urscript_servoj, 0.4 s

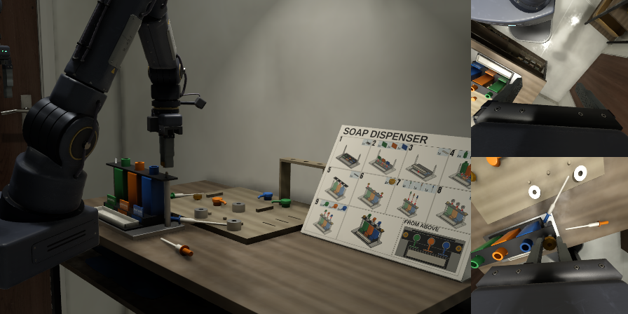R joints 6 17 7 114 -28 53 -118, 398 -243 960, 0 0 -100, -69 -72 -1, 27. L joints -25 -8 -8 110 -20 84 20, 311 230 1123, 0 0 -100, 0 100 0, 110. Torso joints 519. Base. Camera -790 -903 1192, 92 37 -16, 37 -93 0
servoj([0.1096, 0.2951, 0.1258, 1.9810, -0.4856, 0.9266, -2.0639]) # right
rq_move(193) # right
servoj([-0.4317, -0.1382, -0.1469, 1.9154, -0.3570, 1.4738, 0.3423]) # left
rq_move(0) # left
set_torso([0.519])
set_base([0.000, 0.000, 0.0000])

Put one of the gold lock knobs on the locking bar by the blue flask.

servoj([0.1162, 0.3147, 0.1182, 1.9917, -0.4986, 0.8954, -2.0582]) # right
rq_move(206) # right
set_base([0.000, 0.000, 0.0005])
